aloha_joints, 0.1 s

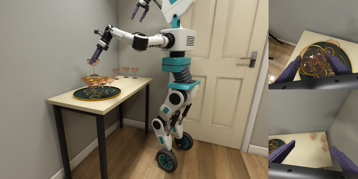R joints 145 -5 -82 50 -77 103 -123, 458 59 1384, 59 7 -80, 7 -100 -4, 128. L joints 121 101 -104 110 63 -86 51, 408 622 1019, 40 40 -83, 70 -71 0, 87. Torso joints 345. Base. Camera -525 1229 1114, 63 -73 -28, -76 -66 0
[2.116, 1.761, -1.823, 1.920, 1.097, -1.505, 0.895, 0.68, 2.529, -0.090, -1.426, 0.881, -1.348, 1.798, -2.145, 1.00, 0.345, 0.000, 0.000, 0.000]

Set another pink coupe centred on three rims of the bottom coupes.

[2.092, 1.773, -1.843, 1.934, 1.081, -1.469, 0.914, 0.65, 2.529, -0.090, -1.426, 0.881, -1.348, 1.798, -2.145, 1.00, 0.345, 0.000, 0.000, 0.000]
